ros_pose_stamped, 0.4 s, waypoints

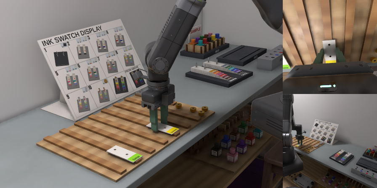R 309 367 27, 0 0 -100, 38 -93 0, 39. Base. Camera -626 911 566, 82 -43 -37, -48 -88 -4
pose: {position: {x: 0.3086, y: 0.3669, z: 0.0271}, orientation: {x: 0.981, y: 0.193, z: -0.001, w: 0.001}}
gripper: {position: 0.0387}
base: {forward: 0.0000, left: 0.0000, turn_left: 0.000}

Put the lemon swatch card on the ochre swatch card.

pose: {position: {x: 0.3114, y: 0.3638, z: 0.0570}, orientation: {x: 0.981, y: 0.194, z: -0.001, w: 0.000}}
gripper: {position: 0.0002}
